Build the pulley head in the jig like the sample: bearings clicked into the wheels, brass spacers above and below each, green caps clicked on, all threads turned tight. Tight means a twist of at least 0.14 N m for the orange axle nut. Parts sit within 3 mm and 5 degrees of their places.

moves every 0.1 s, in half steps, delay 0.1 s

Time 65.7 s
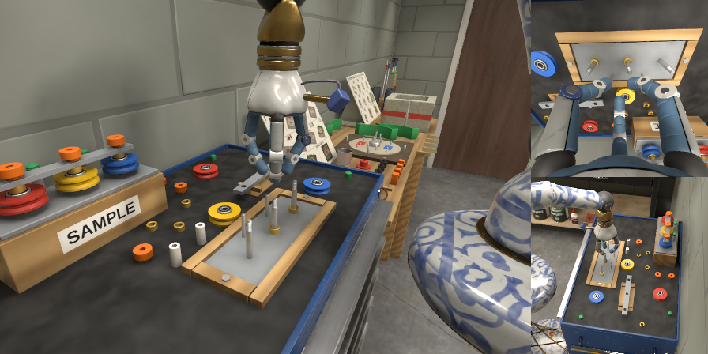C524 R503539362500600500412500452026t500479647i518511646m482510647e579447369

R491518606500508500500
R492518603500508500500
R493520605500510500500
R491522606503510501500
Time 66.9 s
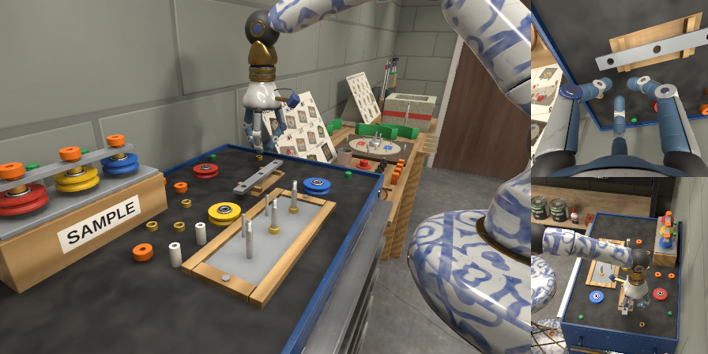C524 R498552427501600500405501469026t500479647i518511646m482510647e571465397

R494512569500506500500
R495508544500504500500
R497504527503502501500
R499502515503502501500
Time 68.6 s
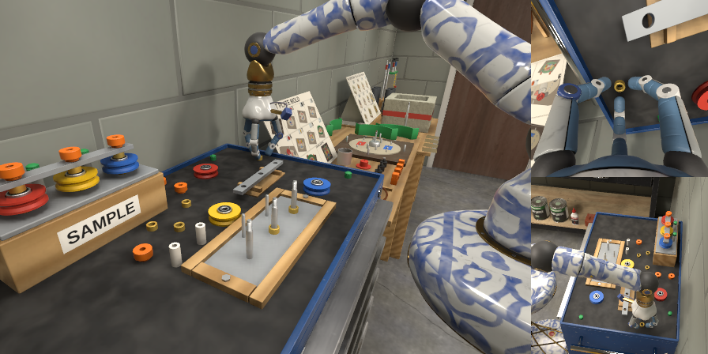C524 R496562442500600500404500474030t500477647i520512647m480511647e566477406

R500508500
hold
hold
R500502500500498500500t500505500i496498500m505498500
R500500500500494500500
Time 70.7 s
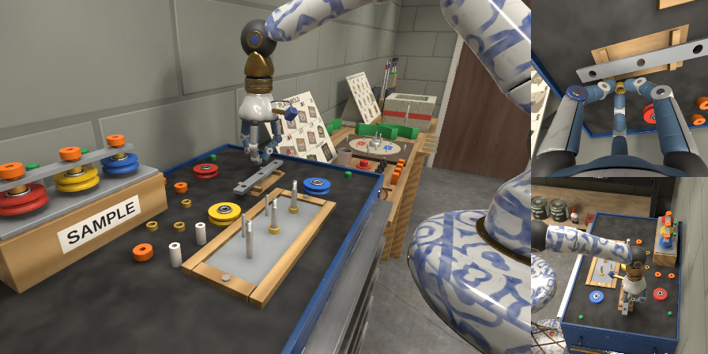C524 R496555415500600501406500467014t500486646i514508647m488507647e569464394

R498480394500492500500t500503499i496497498m504498498e505472462
R498480394497492499500
R497478396497492499500
R497478394498494501500
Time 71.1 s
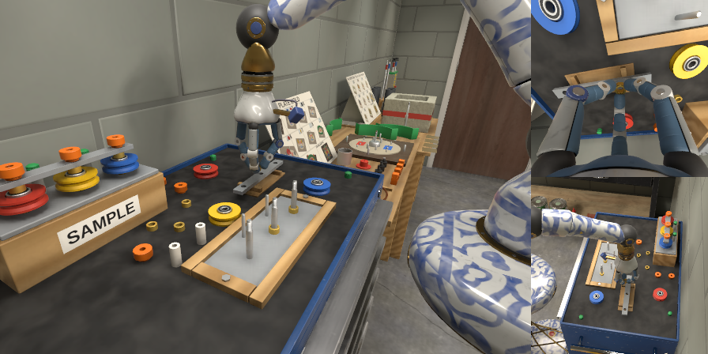C524 R495551393500600501408500462014t500486647i514508647m488507647e570457386

R498480392500492500500
R498480394499492498500
R498480394497492499500
R498480394498492501500
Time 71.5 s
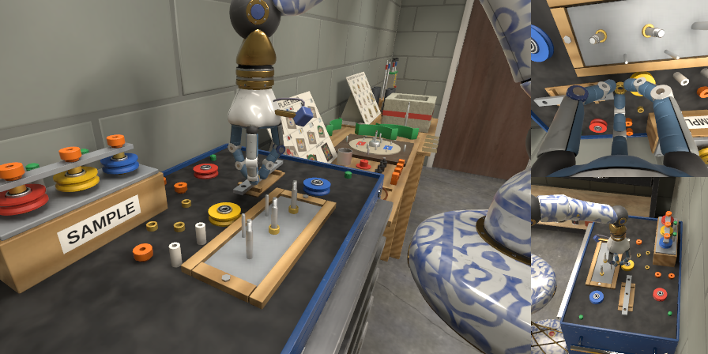C524 R495547370500600501410501457014t500486647i514508646m488507647e570453376

R498480394500492500500
R497482396500492500500
R497486412
R498494432498496501500
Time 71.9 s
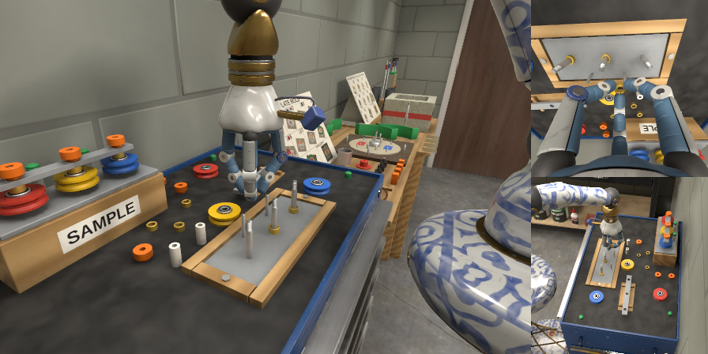C524 R494543348500600501412501452014t500486647i514508646m488507647e568452368

R499502458497496499500e488506496
R499506475e490508502
R500506489e494504502
R500506496
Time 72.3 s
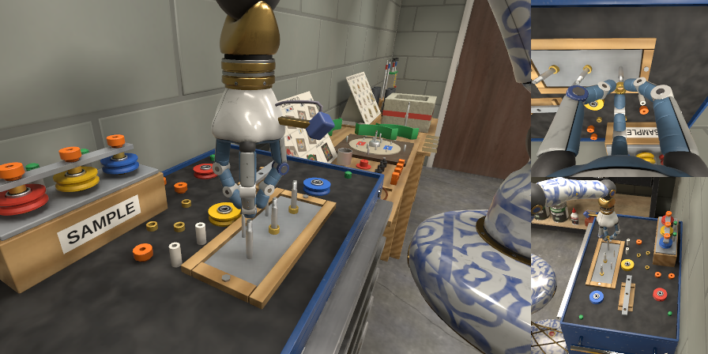C524 R494543338500600500413501450014t500486647i514508646m488507647e565453366

hold
hold
hold
Ri495499498
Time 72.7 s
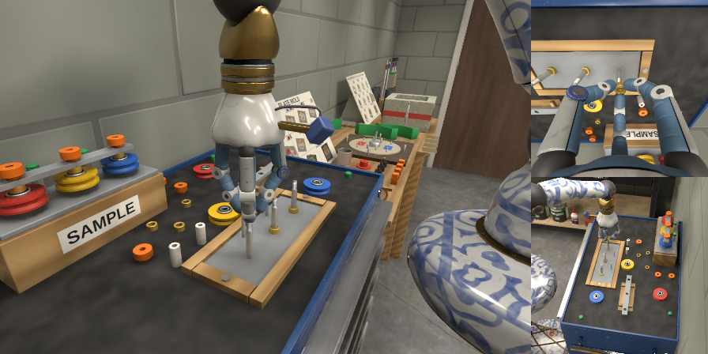C524 R494544337501600500414501450014t500486647i514508646m488507647e565453366

hold
R499502503
R500506504
R499508503
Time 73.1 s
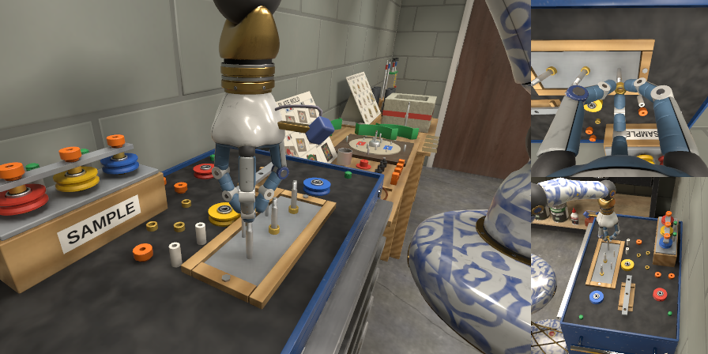C524 R494544337500600500414500450014t500486647i514508646m488507647e565453366

R500508500
R500512500
R501516502
R501522502i496497498
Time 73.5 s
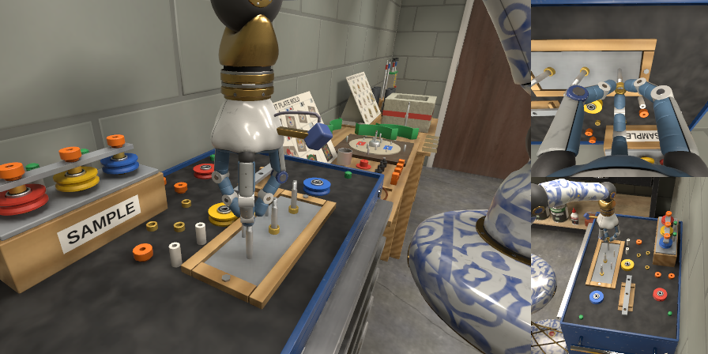C524 R494546338500600500414500450014t500486647i514508646m488507647e564453366

R502528499
R502536499
R500542500
R500542500
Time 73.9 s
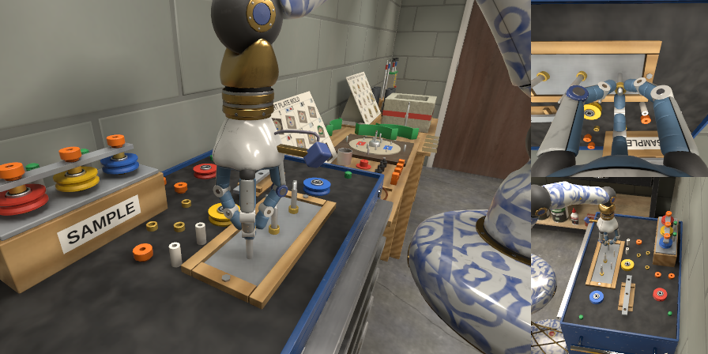C524 R494552338501600500414501450014t500486647i514508646m488507647e562455367

R500536500
R500526500501500502500
R500520500
R500514500
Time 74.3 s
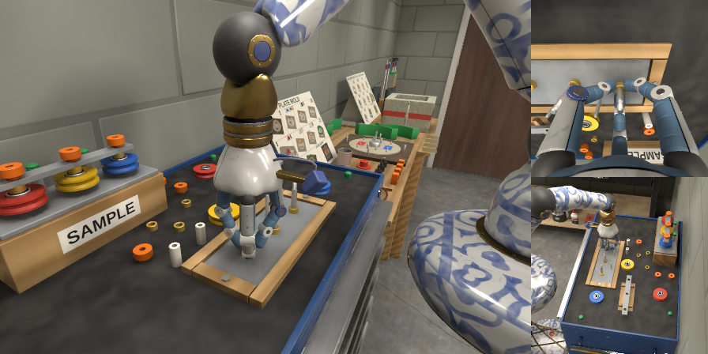C524 R494559338500600500413500450014t500486647i514508646m488507647e559457367

R500508500
hold
hold
hold
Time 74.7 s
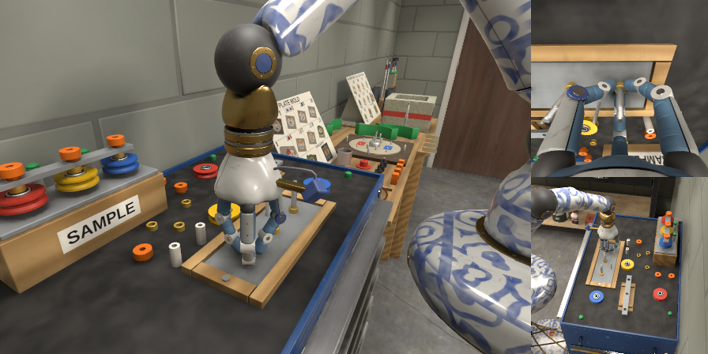C524 R494562338500600501414500450014t500486647i514508646m488507647e558458367

R500498500500496500500t500502499i498499499m502499499
R500498500500494500500t500501500i499500500m501500500
Rt500499500i501501500m499500500
Rt500498500i502501500m498501500
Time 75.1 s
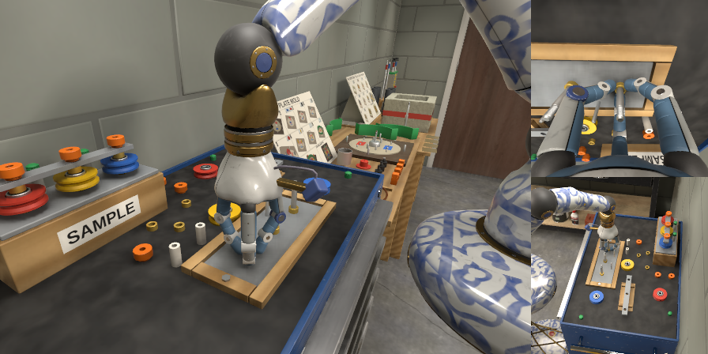C524 R494561338500600501415500447015t500485647i514508647m487508647e558458367

Rt500497500i502501500
R500498500t500497500i503501500m497502500
R500486500500502500500t500495500i503502500m496502500
R500468500500506500500i502501500
R496446501
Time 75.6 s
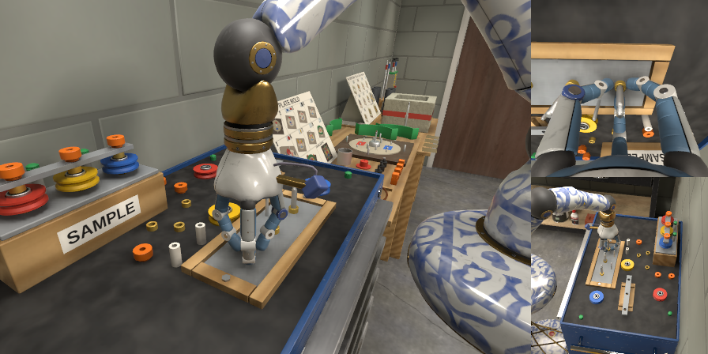C524 R494559338500600501414500448023t500480647i518510647m483510647e558458367

R488434507
R464444518499500498500
R445468529
R444496549e465534526
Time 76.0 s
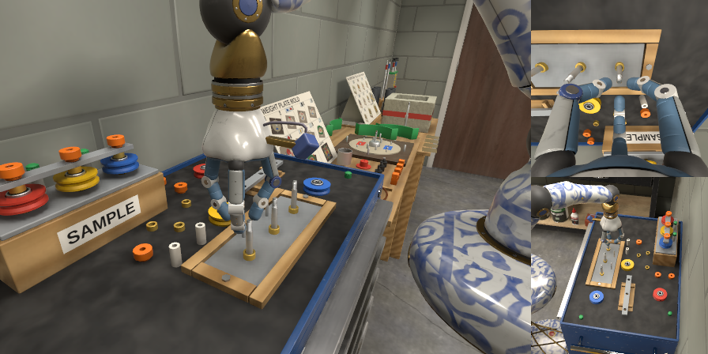C524 R489548340500600500414500450026t500479647i518510647m482510647e561456367

R459514567499500498500
R476520579497500499500
R488520581
R497518576500500500500
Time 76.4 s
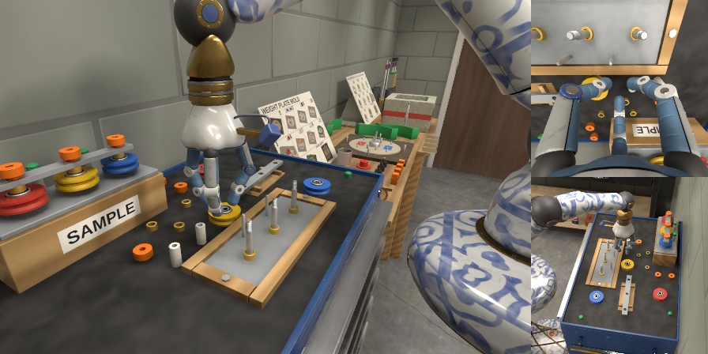C524 R481550354502600499414501450026t500479647i518510647m482510647e555462373

R501516564499500498500
R502510544
R500506530
R501504515
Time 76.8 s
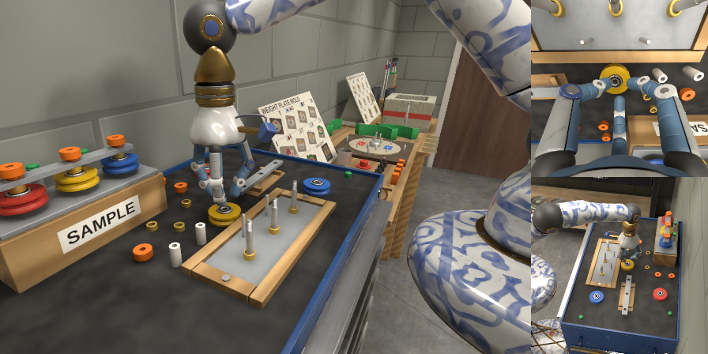C524 R481553366503600498414502449026t500479647i518510647m482510647e556464379

R501502508
hold
hold
hold
R500508500t500498500i502501500m498501500
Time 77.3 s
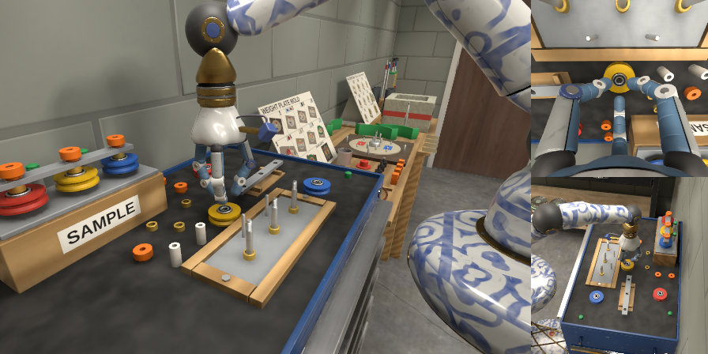C524 R481554367503600498414502450026t500479647i518510647m482510647e556464380

R502516499t500492500i507504500m493504500
R502522499t500487500i511507500m488507500
R500522500t500484500i515509500m485509500
R500522500t500488500
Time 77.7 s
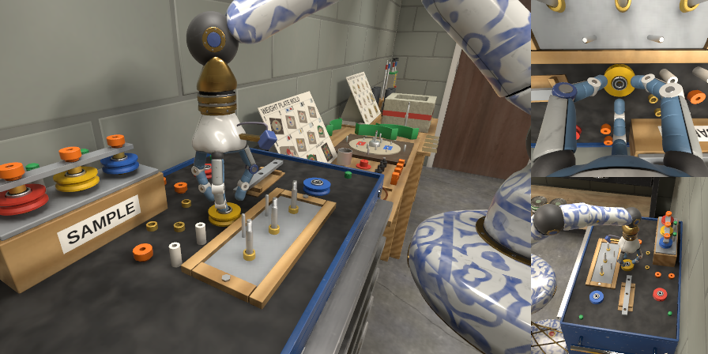C524 R482557367503600498414502450044t500469647i526515647m474515647e555465380

R499520498
R501520497
R502518499
R500514500
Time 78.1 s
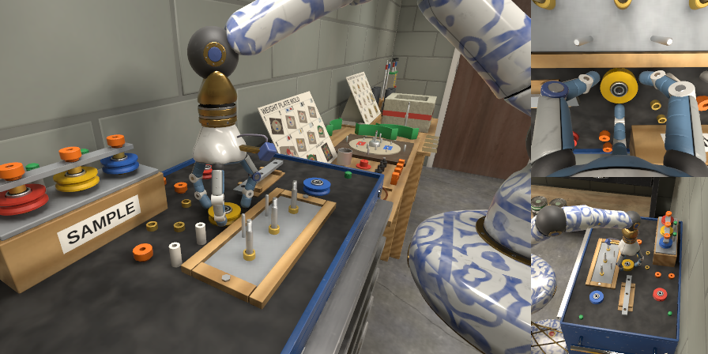C524 R482562367503600498414502450064t500460647i535520647m465520647e554467380

R500508500
hold
hold
hold
Rt500506500i496497500m505497500
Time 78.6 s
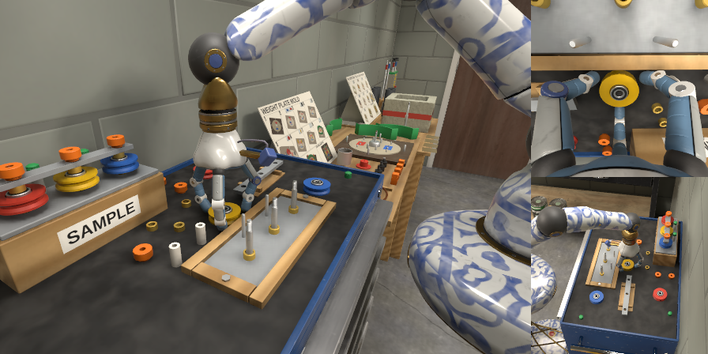C524 R482563367503600498414502450065t500460647i535520647m465520647e553467381

hold
Rt500506500i495497500
Rt500506500i495498500m505497500
Rt500501500i495498500m501499500
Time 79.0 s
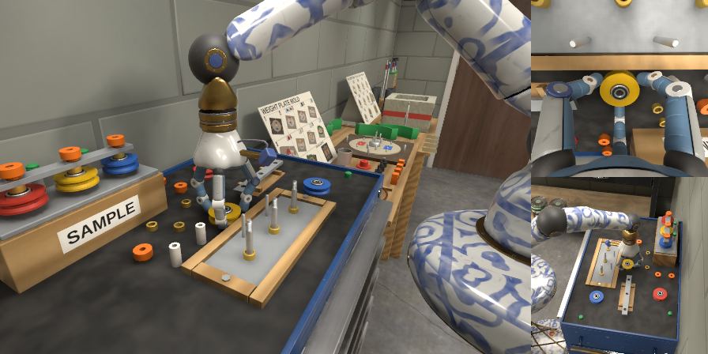C524 R482563367503600498414502450055t500465647i531518647m469518647e553467381

Rt500503499i498499499m502498499
Rt500506498i494496498m507496498
Rt500510497i490494496m512493496
R500494500
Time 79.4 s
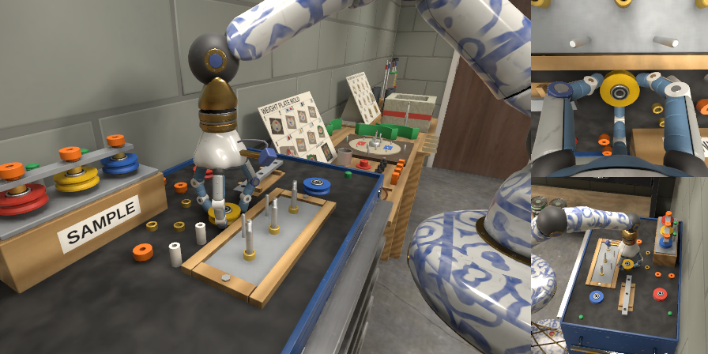C524 R482563367503600498414502450052t500467647i530517647m470518647e553467381

R500484500
R502468499i491494497
R504450499
R517434489
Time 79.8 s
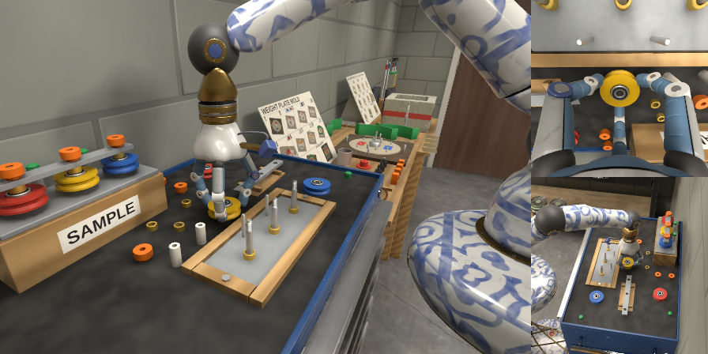C524 R482559367503600498414502450051t500467647i529517646m470517647e554466380

R535426478
R556432466e557450481
R571450456
R573468455
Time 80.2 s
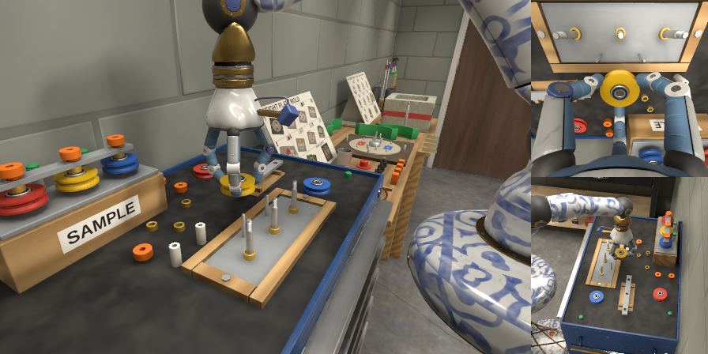C524 R490545362502600498414501450051t500467647i529517646m470517647e563457377

R564482459
R548492469
R532502482500500500500
R518506491
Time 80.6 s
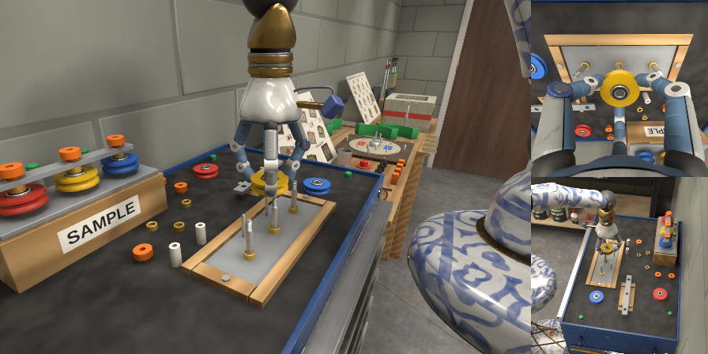C524 R502542354502600498414501450051t500467647i529517646m470517647e574449371

R507506495
R502504499499500498500
hold
R500500500
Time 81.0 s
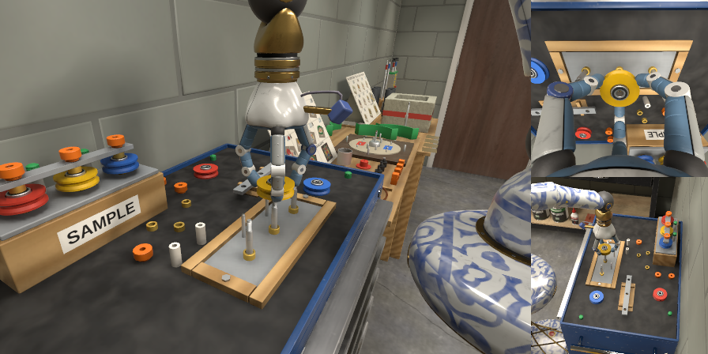C524 R504543353502600499414501450051t500467647i529517646m470517647e576448370

hold
hold
R499504503
R499508503
R498510501
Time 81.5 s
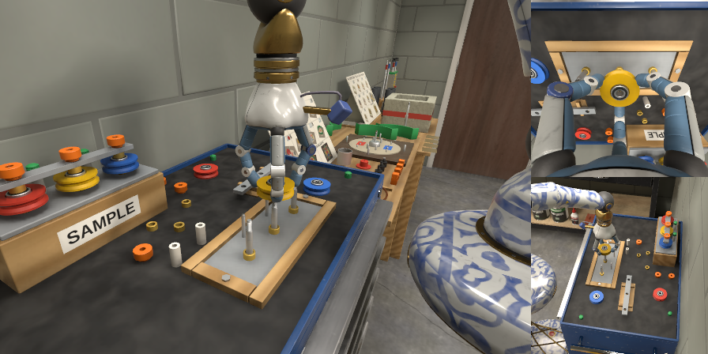C524 R504543354503600499414501450051t500467647i529517646m470517647e575449370

R500510500
R502512499
R502514499
R500520500
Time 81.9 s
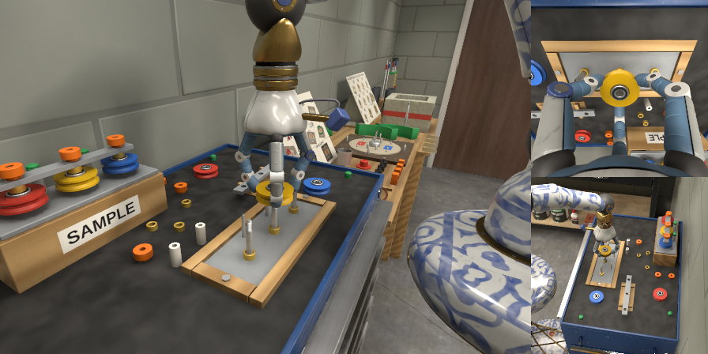C524 R503546354503600499414501450051t500467647i529517646m470517647e574449371

R500526500
R500528500
R500528500
R500528500
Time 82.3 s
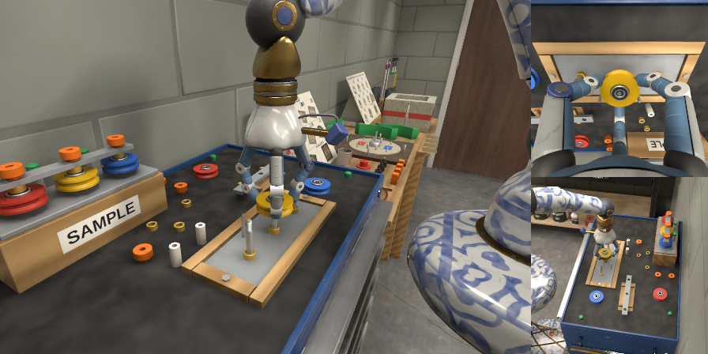C524 R503551354503600499414501450051t500467647i529517646m470517647e572451372

R500528500
R500524500
R500520500
R500512500
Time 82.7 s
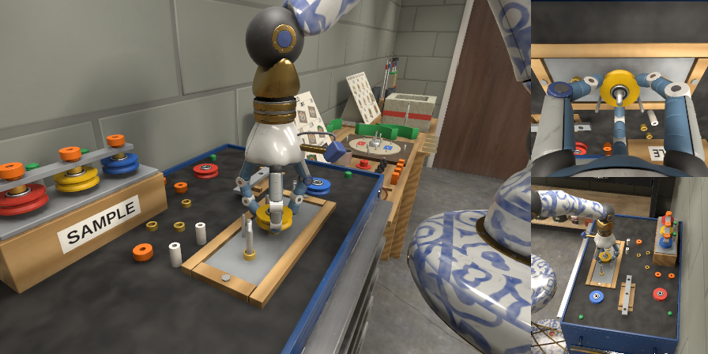C524 R503557354503600499414502449051t500467647i529517646m470517647e569452373

R500506500
R500502500
hold
R500500500
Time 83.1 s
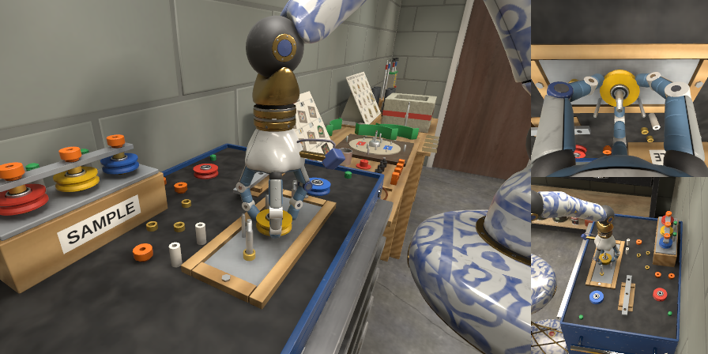C524 R503559354503600499414502450051t500467647i529517646m470517647e568453373

hold
Rt500506498i493495498m508496497
R500500500500498500500t500502499i498498499m503499499
R500500500500494500500t500499500i501500500m499500500
Rt500499500i501501500m499500500
Rt500498500i501501500m498501500
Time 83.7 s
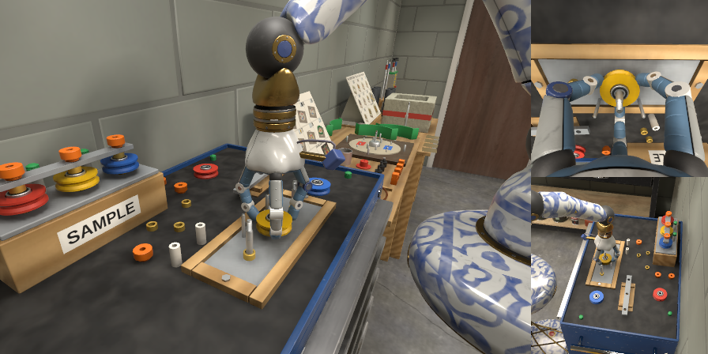C524 R503559354503600499415502448053t500466647i530517646m470518646e568453373

Rt500498500i502501500m498501500
R500496500t500494500i505503500m495503500
R500484500500504500500i504503500m496502500
R501470502500506500500
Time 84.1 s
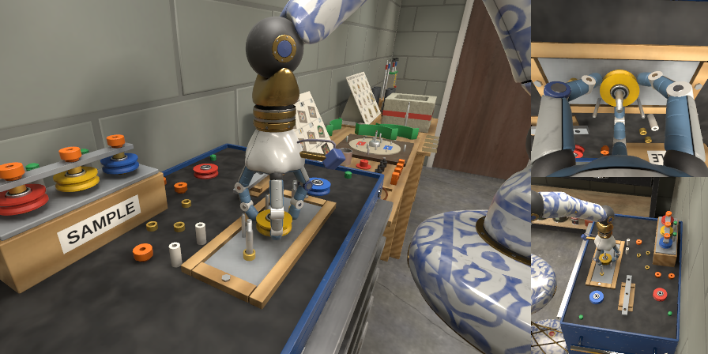C524 R503559354503600499415502447059t500463647i533518646m467519647e568453373

R495450510
R487436522
R472446545500500500500e506502517
R459466567
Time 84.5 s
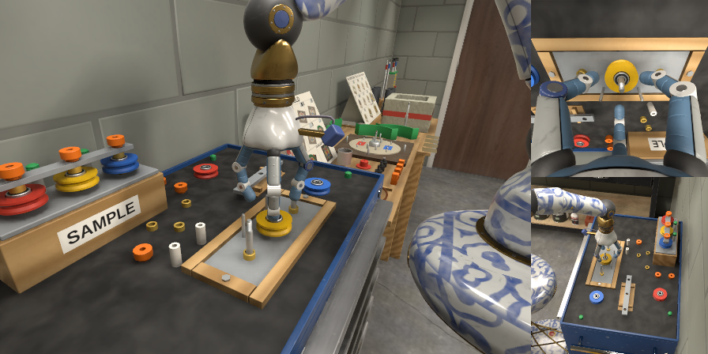C524 R502549356502600499414501450066t500459647i535521646m465520646e572451372

R450490583
R449506585503500501500
R448514584
R446516584
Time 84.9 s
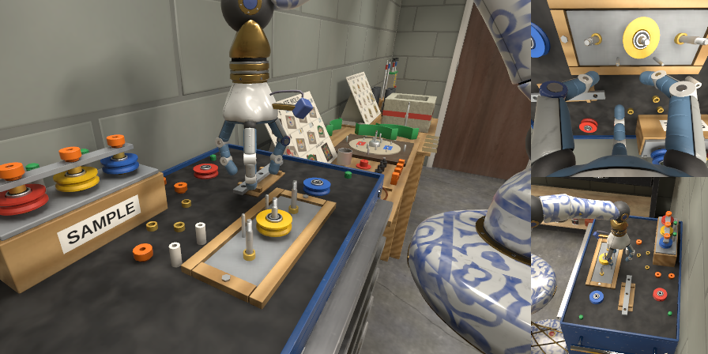C524 R493545371503600499414502450066t500459647i535521646m464520646e568456379

R447516586501500502500
R449516585
R449516585503500503500
R446516584
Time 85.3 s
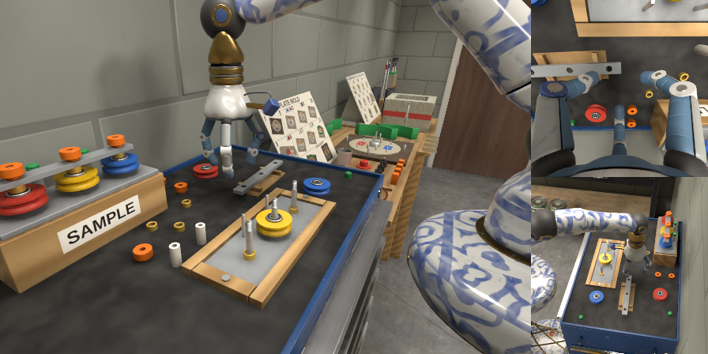C524 R482548389502600499414501449066t500459647i535521646m464520646e559465387

R446516584
R447516582
R456514570
R464510556503500503500
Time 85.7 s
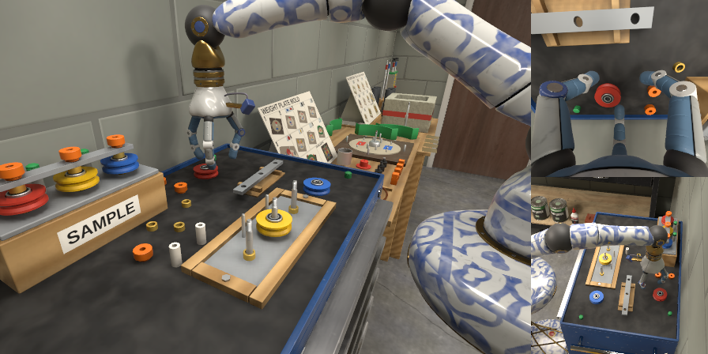C524 R471552406502600499414501449066t500459647i535521646m464520646e549479391

R474506540
R484504525
R490502512
R494500507
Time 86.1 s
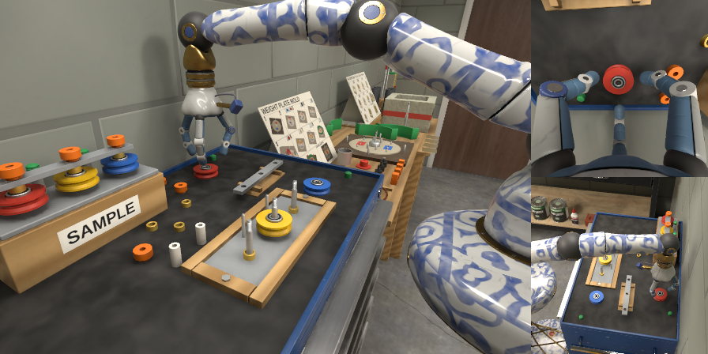C524 R465553415501600500414501449066t500459647i535521646m464520646e543490391

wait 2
R500500500
hold
R500502500t500497500i503501500m498501500
R500508500
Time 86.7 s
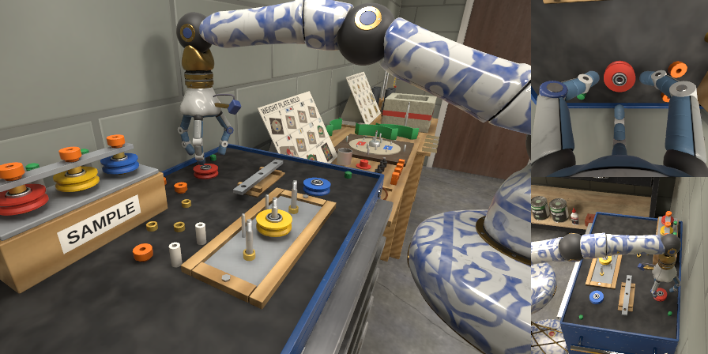C524 R464553416500600501414501449066t500459647i535521646m464520646e542491391

R500516500
R501522502
R501522502m499501500
R500522500
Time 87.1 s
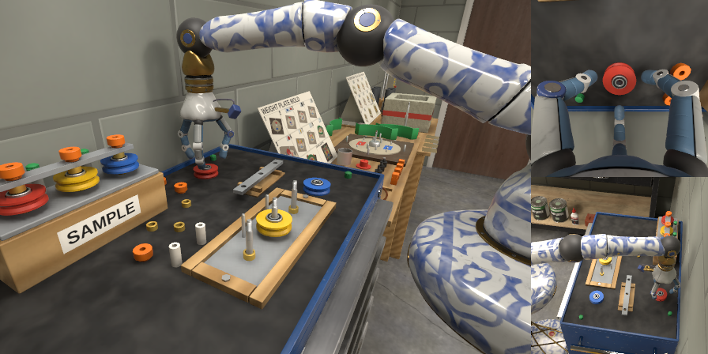C524 R464556416501600501414501449071t500456647i538521646m463521646e542492392

R500520500
R500520500
R500518500
R500514500
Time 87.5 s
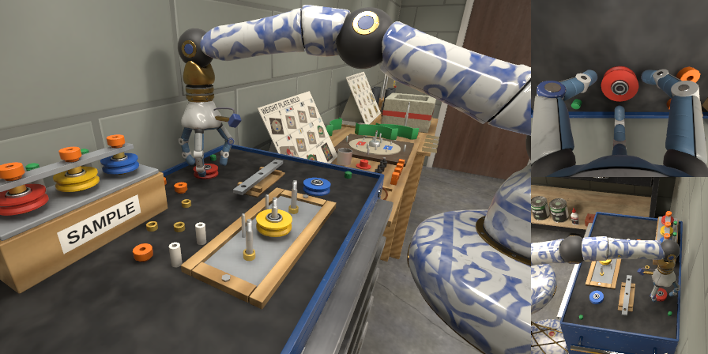C524 R464561416501600501414501449071t500456647i538521646m462522646e542493392

R500508500
hold
hold
hold
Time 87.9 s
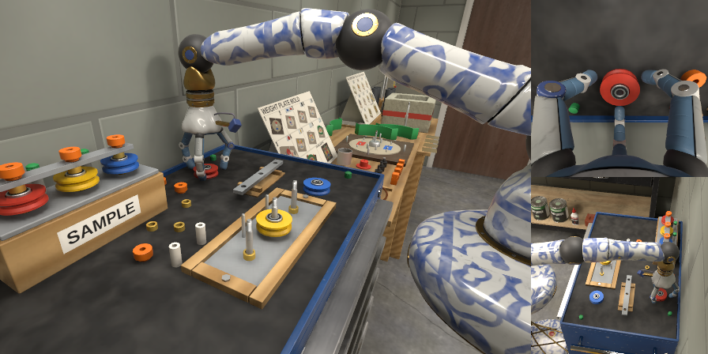C524 R464563416500600501414501449071t500456647i538521646m462522646e542493393

Rt500505500i496498500m504497500
hold
Rt500505500i496498500
Rt500505500i496498500m504498500
Rt500505500i496498500m504498500
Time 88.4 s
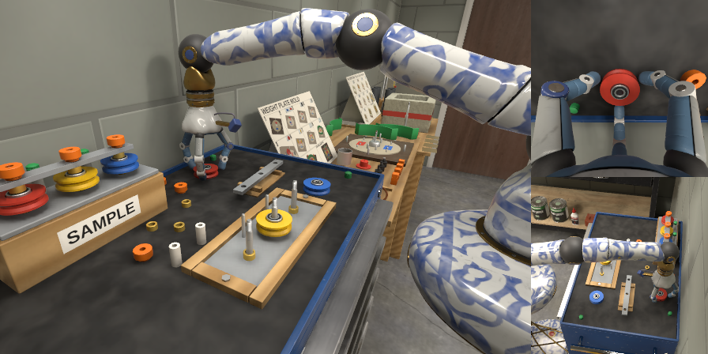C524 R464563416500600501414501449062t500461647i534520646m466519646e542493393

Rt500505500i496498500m504498500
Rt500505500i496498500m504498500
Rt500505500i496498500m504498500
Rt500502500i499499500m501499500
Rt500504498i495496498m505497498
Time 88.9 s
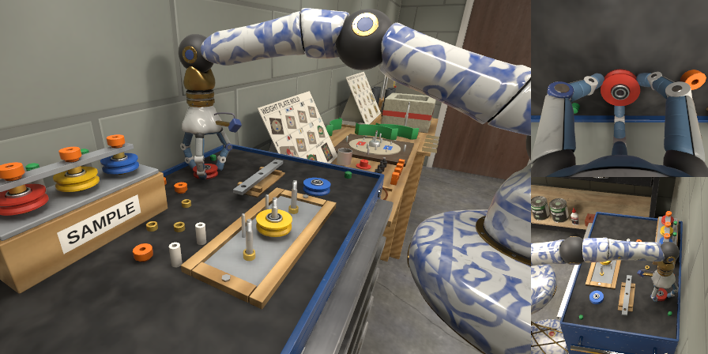C524 R464563416501600501414501449052t500467647i530518646m470517646e542493393

Rt500508497i490494497m510494497
Ri490494497
R501494497
R502486495
R507478480e515478505
R516474462e525458503
R524472438498500501500e532438494
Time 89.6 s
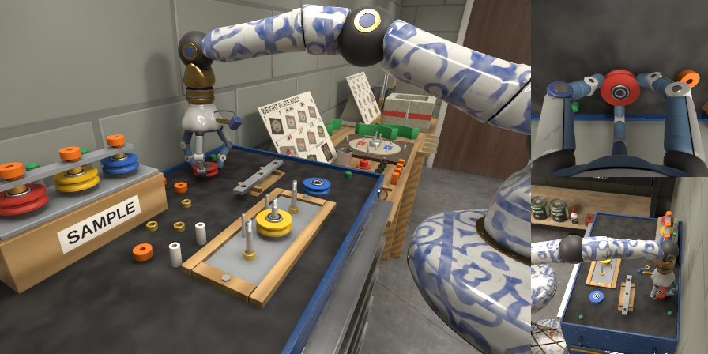C524 R465561415501600501414501449051t500467646i530518646m471517646e543491393

R532470415e536426482
R538470402e538426475
R540472397e536432471
R540474395
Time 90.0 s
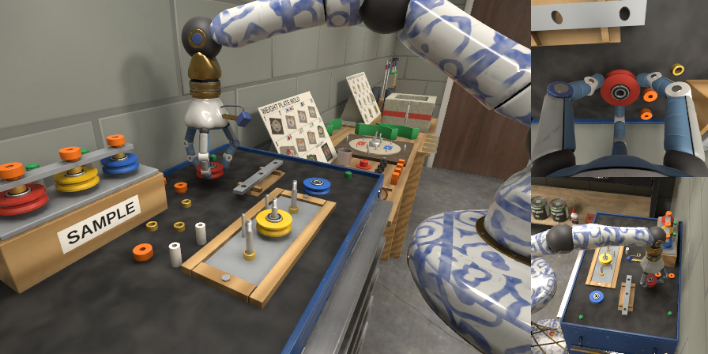C524 R471555399500600501414500449051t500467646i530518646m471517646e551477390

R538474396
R539472398
R539472398
R540472395
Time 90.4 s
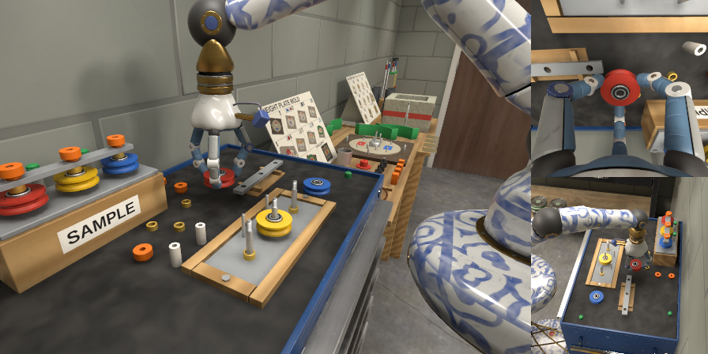C524 R479550378500600501414500450051t500467646i530518646m471517646e557464382

R538474396
R538474396
R539474398
R535478406
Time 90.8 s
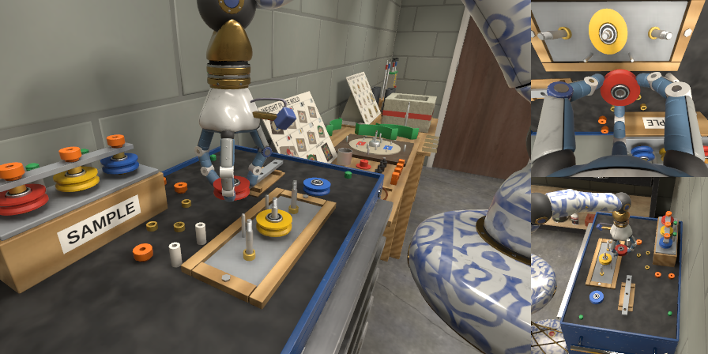C524 R487545356500600501414500450051t500467646i530518646m471517646e563456373

R527486424
R519496448
R511502468e500500496
R506506483
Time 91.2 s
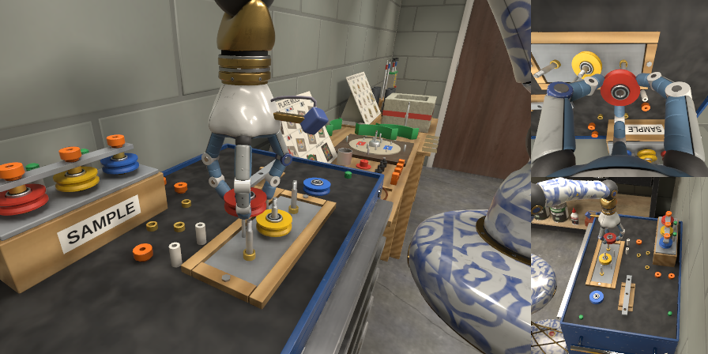C524 R493542340500600501414500450051t500467646i530518646m471517646e566452366

R504506494
R501504497
hold
hold
